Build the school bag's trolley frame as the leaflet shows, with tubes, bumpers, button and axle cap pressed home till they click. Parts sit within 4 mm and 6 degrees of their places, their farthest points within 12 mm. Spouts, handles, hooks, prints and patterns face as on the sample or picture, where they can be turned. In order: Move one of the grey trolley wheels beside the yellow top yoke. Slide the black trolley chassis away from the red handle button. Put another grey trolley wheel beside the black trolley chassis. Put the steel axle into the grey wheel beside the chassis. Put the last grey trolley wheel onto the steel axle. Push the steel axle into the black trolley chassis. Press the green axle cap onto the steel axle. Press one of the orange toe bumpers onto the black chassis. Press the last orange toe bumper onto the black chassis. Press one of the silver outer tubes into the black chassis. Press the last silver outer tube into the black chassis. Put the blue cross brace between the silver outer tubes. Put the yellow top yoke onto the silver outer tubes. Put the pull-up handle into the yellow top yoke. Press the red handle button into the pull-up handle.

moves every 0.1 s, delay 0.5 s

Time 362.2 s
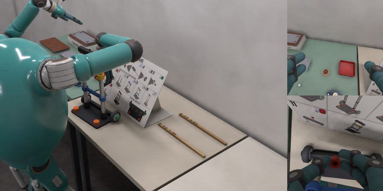C531 R450725662494600496581503441013t500484646i512515647m488514647e489655601 L403668733555564554570500429105t500562646i512440646m488440646e320684699

R528500469t500503499i500499499m500496499
R527501468499499500500m500497499
R526502467499497500500t500502499
R524503466500495499500
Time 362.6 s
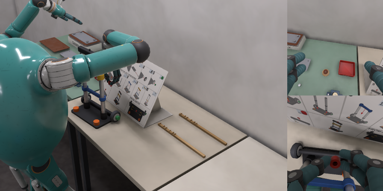C531 R461720652494600497581503441014t500484645i512515646m488514647e496651591 L403668733555564554570500429105t500562646i512440646m488440646e320684699

R522504465500492499500m500496499
R519505463500490499500t500503499
R516506463501488499500t500504499i500499500m500495498
R513507463501486499500
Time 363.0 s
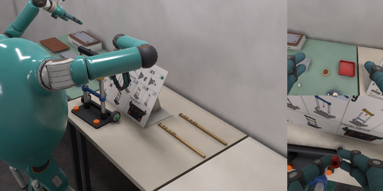C531 R473720638494600496581503442012t500485645i512514646m488514647e503649575 L403668733555564554570500429105t500562646i512440646m488440646e320684699

R511507464501485499500t500503499
R511507464500485499500t500502499i500500501m500496499e497492464
R511507464500486499500i500501500m500497499e495491464
R511507464501486499500t500501499e493492463
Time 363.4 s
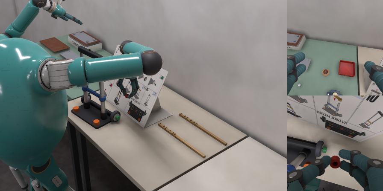C531 R483722622496600497588502453013t500485645i512514646m488514647e507648558 L403668733555564554570500429105t500562646i512440646m488440646e320684699

R511508464501486499500t500501500i500501500
R510506467501487499500
R508504473501489499500t500504499i500499500m500495498
R505504483500493500500t500505498
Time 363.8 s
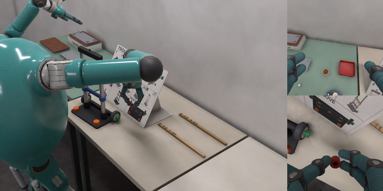C531 R488725606498600498597501474012t500485645i512514646m488514647e507645541 L403667733555564554570500429105t500562646i512440646m488440646e320684699

R502502493t500504499m500496499
Rt500503499
R500500501500500500500t500502499i500501500m500497499
Rt500501500
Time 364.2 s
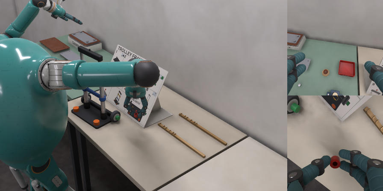C531 R492728591500600500600500494013t500484646i512515646m488514647e503642525 L403667733555564554570500429105t500562646i512440646m488440646e320684699

hold
R501500501t500501500m500497499 B498500500
R502500503 B497500500
R502500503 B496500500
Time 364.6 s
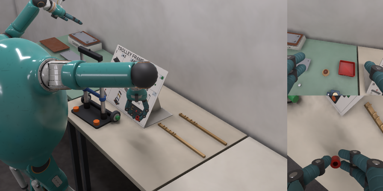C531 R493729588500600500600500498012t500485645i512514646m488514647e501641521 L403668733554564554570500429105t500562646i512440646m488440646e320684699

R503500504i500501500 B495500500
R504500505 B493500500
R505499506 B492500500
R506499506 B491500500
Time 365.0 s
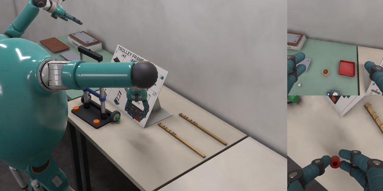C531 R493729588500600500600500498013t500484646i512515646m488514647e501641521 L403668733554564554570500429105t500562646i512440646m488440646e320684698

R506500507 B490500500
R507500509 B489500500
R508500510 B489500500
R508500510 B488500500
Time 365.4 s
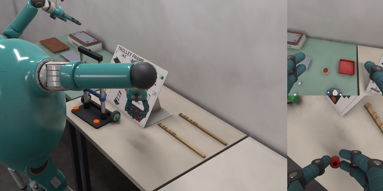C531 R493729588500600500600500498013t500484646i512515646m488514647e501642521 L402668731554564554570500429105t500562646i512440646m488440646e318684697

R509500510 B486500500
R509500511 B485500500
R509500511 B485500500
R510500512 B485500500
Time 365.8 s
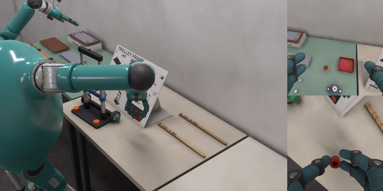C531 R493729588500600500600500498013t500484646i512516646m488514647e499643520 L399668727554564554570500429105t500562646i512440646m488440646e315684693

R510500513 B485500500
R510500512 B484500500
R510499512 B483500500
R510499512e502500513 B483500500
